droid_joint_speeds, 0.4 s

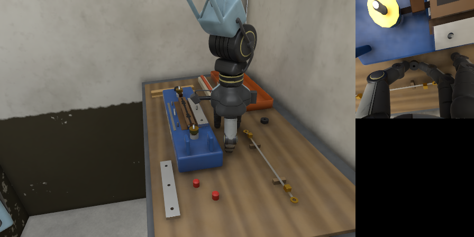R joints 24 41 13 106 -15 34 -41, 678 -158 35, 0 0 -100, 78 63 1, 20, tips 0 -24 175, 30 95 177, 0 19 178, -30 94 176. Torso joints 497. Camera 194 -493 455, 57 65 -50, 72 -69 -7

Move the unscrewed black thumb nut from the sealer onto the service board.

[0.00, 0.00, 0.00, 0.00, 0.00, 0.00, 0.00, 0.82, 0.000, -0.020, 0.004, 0.000, 0.005, -0.003, 0.000, 0.026, 0.006, 0.000, 0.005, -0.002, 0.000]
